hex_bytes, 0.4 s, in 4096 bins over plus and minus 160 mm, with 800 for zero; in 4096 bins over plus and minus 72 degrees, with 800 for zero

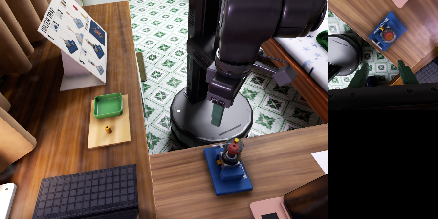R 113 373 319, 0 100 1, -55 0 -84, 61. Camera 1335, -5 75 66, 100 6 0

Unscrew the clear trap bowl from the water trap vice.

A7D8DB87380380BC8C70E
